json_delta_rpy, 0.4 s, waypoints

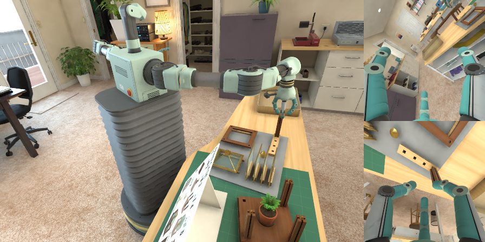R 506 -560 198, 7 -6 -100, 91 41 4, 39, tips 0 -28 147, 24 14 147, -24 14 147. L 420 326 334, 57 -81 -13, -79 -50 -36, 142, tips 0 82 147, 71 -41 147, -71 -41 147. Base. Camera -419 -973 740, 49 69 -52, 79 -61 -7

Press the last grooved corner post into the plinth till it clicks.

{"right": {"position": {"x": 26.5, "y": 19.4, "z": -9.3}, "rotation": {"roll": 3.2, "pitch": 3.8, "yaw": -0.9}, "thumb": {"thumb_x": 0.0, "thumb_y": 0.4, "thumb_z": 0.0}, "index": {"index_x": 0.6, "index_y": 0.4, "index_z": -0.4}, "middle": {"middle_x": -0.4, "middle_y": 0.1, "middle_z": 0.0}}, "left": {"position": {"x": -0.4, "y": 0.6, "z": 0.0}, "rotation": {"roll": -0.1, "pitch": -0.1, "yaw": 0.0}}}
